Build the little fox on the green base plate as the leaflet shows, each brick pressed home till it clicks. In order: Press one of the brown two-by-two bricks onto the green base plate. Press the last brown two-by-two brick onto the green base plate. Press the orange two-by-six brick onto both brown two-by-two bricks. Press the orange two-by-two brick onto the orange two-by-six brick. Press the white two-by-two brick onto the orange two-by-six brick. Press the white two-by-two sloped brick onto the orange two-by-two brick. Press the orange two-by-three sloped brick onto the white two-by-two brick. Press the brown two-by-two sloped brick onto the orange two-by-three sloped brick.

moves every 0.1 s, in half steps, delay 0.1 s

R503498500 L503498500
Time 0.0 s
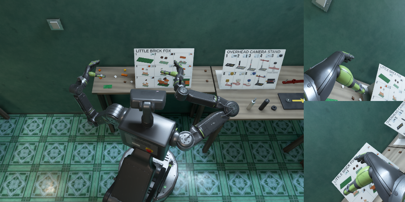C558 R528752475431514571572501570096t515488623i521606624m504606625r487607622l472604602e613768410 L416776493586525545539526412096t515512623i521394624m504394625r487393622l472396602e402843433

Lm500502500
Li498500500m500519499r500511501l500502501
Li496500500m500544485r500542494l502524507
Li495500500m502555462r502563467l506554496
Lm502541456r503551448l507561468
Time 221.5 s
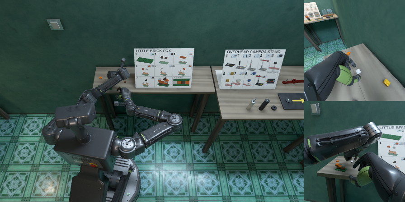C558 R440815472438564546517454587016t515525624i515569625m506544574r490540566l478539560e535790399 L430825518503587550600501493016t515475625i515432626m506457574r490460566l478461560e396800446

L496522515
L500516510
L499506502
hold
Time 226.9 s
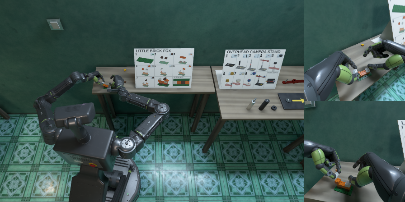C558 R426815499438563547517453587016t515525624i515569625m506544574r490540566l478539560e518791418 L410819499550586493480504402005t516468624i516442625m507455565r490457558l479459552e320807441

R503498497 L504498498
R504498498
hold
hold
hold
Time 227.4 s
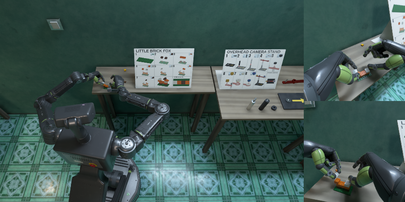C558 R427815499438563547517453587016t515525624i515569625m506544574r490540566l478539560e518791418 L410819499550586493480504402005t516468624i516442625m507455565r490457558l479459552e320807441

R497500497
R488502495
R482506493500502500500
R487510494
R497512497
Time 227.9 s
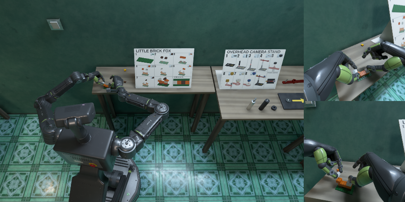C558 R424816499438563547517453586016t515525624i515569625m506544574r490540566l478539560e517792419 L410819499550586493480504402005t516468624i516442625m507455565r490457558l479459552e320807441

R501508498
R501504498
R501504498
hold
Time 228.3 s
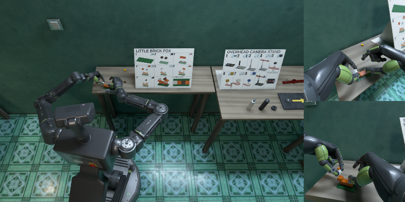C558 R424818499438563547518453586015t516526624i515569625m506544574r490540566l478539560e516794419 L410819499550586493480504402005t516468624i516442625m507455565r490457558l479459552e320807441

R501502498 L501500498
Rt498498501
hold
Rt497497501
L503500497
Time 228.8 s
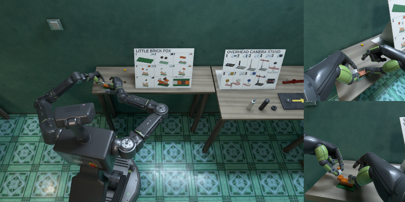C558 R424818499438563547518453586014t517527624i515569625m506544574r490540566l478539560e516794419 L410819499550586493480504402005t516468624i516442625m507455565r490457558l479459552e320807441

L508508494500494500500
R501504498t496496500 L513512490500490500500
L511508493
Rt496495500 L505502497
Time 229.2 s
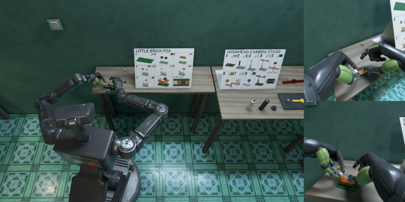C558 R424818499438563547518453586014t516527624i515569625m506544574r490540566l478539560e516794419 L412821498551586495484504401005t516468624i516442625m507455565r490457558l479459552e321808441

R501502498498500499500t495495501 L501502498
Rt495494501
R501504498 L501502498
hold
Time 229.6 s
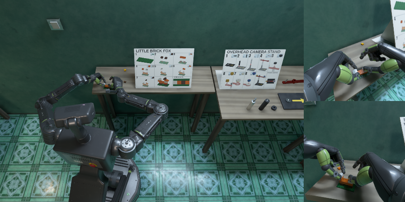C558 R424818499438564547518453587014t516527624i515569625m506544574r490540566l478539560e516794419 L412821498551586496484504401005t516468624i516441626m507455565r490457558l479459552e321809441

Rt495493501 Lr500501500
R501504498t494493500 Lt501492498i501509497
Lt501491498i501510497m500500499r500500499l500499499
Lt501489497i501512496r500499498
Rt494492501 L500500497t501487496i502514495m500500498
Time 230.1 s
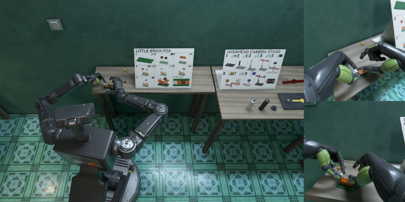C558 R424818499438563547518453587015t516527624i515569625m506544574r490540566l478539560e516794419 L412821498551586495484504401004t517467624i516441625m507455565r490458558l479459552e321809441

L498500496t501486496
L497500495
Rt493492501 L503500497
R501504498 L504500498
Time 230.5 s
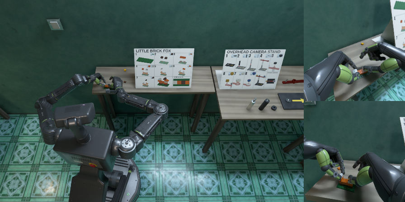C558 R424818499438563547518453587015t516526624i515569625m506544574r490540566l478539560e516794419 L412821497551586495484504401004t517467624i516441625m507455563r490457556l478458551e321809440

L500500500
L497500500
L502500501
R501504498t493492500 L504500501
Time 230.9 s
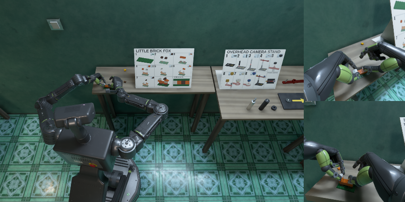C558 R424818499438563547518453587015t515526625i515569625m506544574r490540566l478539560e516794419 L412822497551586495484504401004t517467624i516441625m507455563r490457556l478458551e321809440

L500500500
L497500500
R503504497 L502500501
L504500501t499487496i502514495
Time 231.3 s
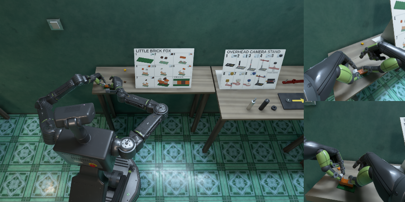C558 R424818499438563547518453587016t515525624i515569625m506544574r490540566l478539560e516793419 L412822497551586495484504401004t517467624i516442625m507455563r490457556l478458551e321809441

L500500500
L497500500
L502500501
R501504498t495493500 L504500501
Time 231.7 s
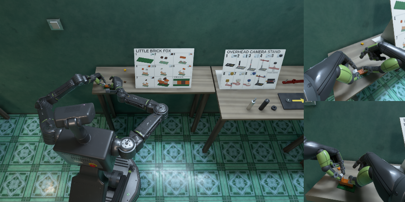C558 R424818499438563547518453587016t514525624i515569625m506544574r490540566l478539560e516793419 L412822498551586495484504401004t516467624i516442625m507455563r490457556l478458551e321809441

hold
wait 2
L501498498t500491497i502509497
L501496498500500503500t500498499i500502499
Rt496493501 L503496497501498511500t500502500i500499500
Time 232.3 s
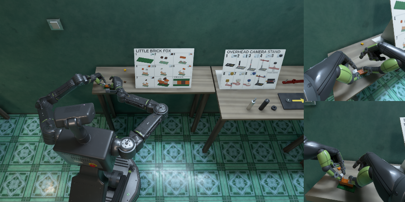C558 R424818499438563547518453587016t514525624i515569625m506544574r490540566l478539560e516793419 L413821498550586495484504401004t516468624i516442625m507455563r490457556l478458551e322809441

L504494498505498519500t500504500i499497500
L505490497505500525500i500497500
Rt496494501 L505484497505500525500
R501502496 L503480497505498525500t500500501i500497500m500501504r500501502l500501501
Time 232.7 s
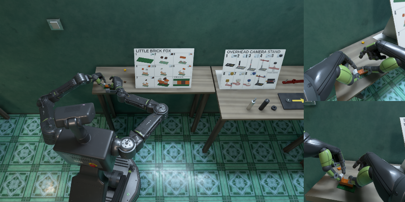C558 R424818499438564547518453587017t515525624i515569625m506544574r490540566l478539560e516793419 L413821498540592497484504401009t516471624i515439625m507455563r490457556l478458551e325806444

L501480498504498524500r500503504l501503503
R501504498 L500486497503500515500t499499500i499498500m500501508r500502506l501502505
Lr500501503l500501503
R500504497 Lr500500502l500500502
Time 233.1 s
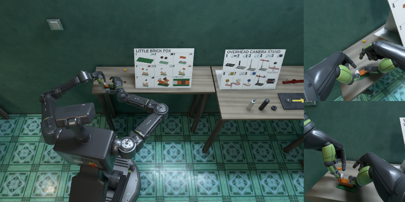C558 R424818499438563547518453587017t515525625i515569625m506544574r490540566l478539560e516793419 L413818497525597500484504401010t516471625i515436625m507457568r490460560l479461554e330801448

L500498500m499500502r500500502l500500502
Lt500499500i500502500m499500503r500500504l500500504
Rt497494500 Lt500496500i501505500r500500504
L500500500499500502500i501505500
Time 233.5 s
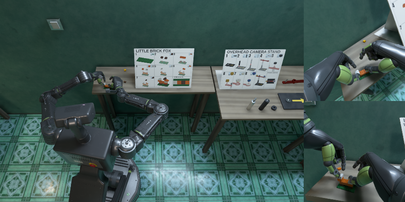C558 R424818499438564547518453587016t514525625i515569625m506544574r490540566l478539560e516793419 L412818498525597500484504401009t515471624i515435626m506457572r490460564l478461558e330801448

Lt500496500i501506500
R501502498t497495500 L500500500500500500500t500496500i500505500
Lt500496500i500505500
Lt500496500i501506500
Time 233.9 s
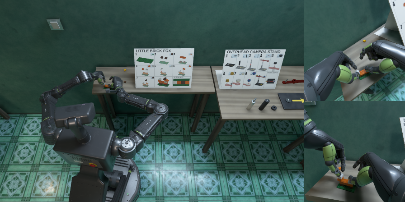C558 R424818499438564547518453587016t515525624i515569625m506544574r490540566l478539560e516793419 L412818498524597500484504401001t515466624i516442626m506457574r490460566l478461560e330801448

R500504497 Lt500496500i501506500
L500500497t500496500
L500506497t500496500
R501502498t497495501 L498512496t500495500
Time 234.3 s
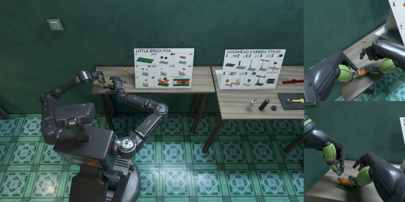C558 R424818499438564547518453587016t515525624i515569625m506544574r490540566l478539560e516793419 L412818498524597500484504401000t515461624i517449626m506457574r490460566l478461560e330801448

L498512496t500495498i501506498m500500499r500500499l501500499
R501504498 L500516497t500492497i501509497m500500498r500500498l501500498
L500520497t500492497i501510497m500500497r500500497
L498520496t501490496i502510496r500500497l500500498
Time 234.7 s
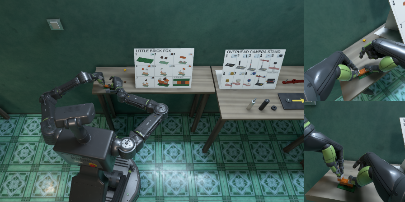C558 R424818499439564547518453587016t515525624i515569625m506544574r490540566l478539560e516793419 L412819497525597501484505401000t515461625i517450625m506457573r490460565l479461559e329802447

Rt497495501 L498522496t501489496i502512495m500500497l500500498
Lt501488496i502514495r500499498
Lt501487495i502515494m501499498r500499498l500499498
hold
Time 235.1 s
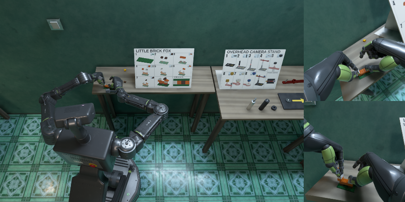C558 R424818499438563547518453587016t515525625i515569625m506544574r490540566l478539560e516794419 L412820497525597501484505401000t515460624i517449626m506457569r490459562l479461556e329803447

Lt502485495i503517493m500500498r499500498
L501512496t502488496i503513495m500500499r499500500
L501498496t501500499i500500499m500500502r500500502l500500502
Rt497495500 L504488495t499512500i497487500m500500506r500501505l501502503
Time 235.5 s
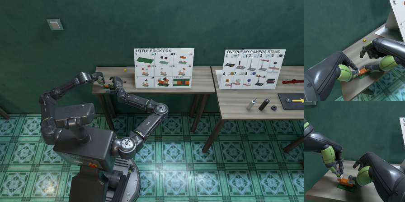C558 R424818499438564547518453587016t515525625i515569625m506544574r490540566l478539560e516794419 L411820497525597501485505401000t516460624i519449626m506456568r490459561l478460555e329802447

L503482497t499515501i496482500r500501505
L492480509498508499500i498485500m500500504r500501503l500501503
L481484529497520495500i499493500
L468494551496528492500
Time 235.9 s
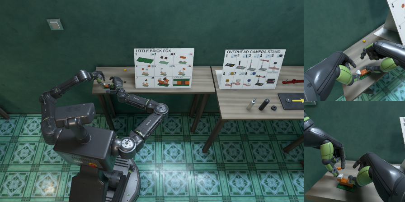C558 R424818499438564547518453587016t516525624i515569625m506544574r490540566l478539560e516793419 L411817499525597498480503402014t515473625i515433625m507456574r490460566l479461559e329801448

L457510568495532491500
L451518574495530491500
L454520571496530492500
L463518560495532493500
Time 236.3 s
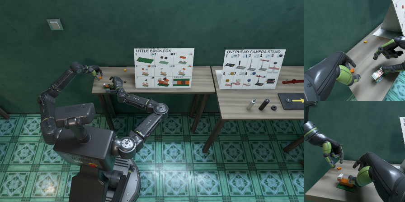C558 R424818499439564547518453587016t515525624i515569625m506544574r490540566l478539560e516793419 L402819513530595487459501409016t515475625i515432626m507456574r490460566l478461560e327801446

Rt496495501 L472518549494530495500
L483520533494530495500
L492520516494530495500
L499514504497522497500
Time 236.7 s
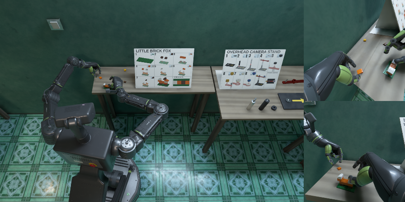C558 R424818499438564547518453587016t515525625i515569625m506544574r490540566l478539560e516793419 L397824522530592474437498422016t515475625i515432626m507456574r490460566l478461560e336800450

L501504498500510500500
L501498498
R498502499t496495500 L500498497500500500500
hold
R501504498
